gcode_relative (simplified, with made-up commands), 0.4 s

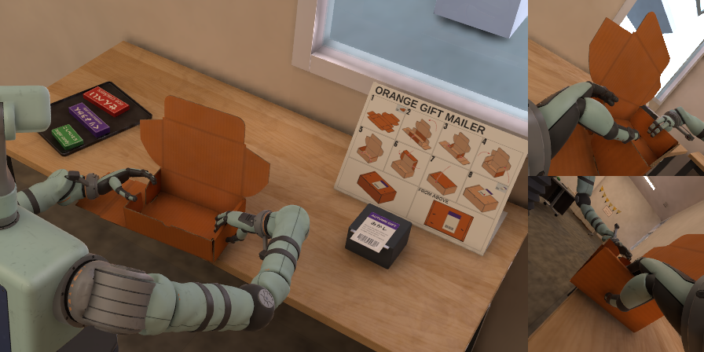R 549 -124 38, -3 44 -90, -6 89 44, 15, tips 13 29 103, 18 56 105, 3 58 105. L 527 109 80, 0 -100 -3, -99 0 -13, 61, tips 17 -4 105, 18 -77 105, 6 -78 105. Base. Camera -511 -821 1323, 66 38 -65, 54 -84 6

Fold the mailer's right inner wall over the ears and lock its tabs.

T1 G91 G1 X0.1 Y0.3 Z0.3 A0.1 B0.0 C0.0 S0.2
T1 M100 (thumb) 0.1 2.8 -1.7
T1 M100 (index) 0.3 -2.3 -1.1
T2 G91 G1 X0.0 Y0.0 Z0.0 A0.0 B0.0 C0.0 S63.5
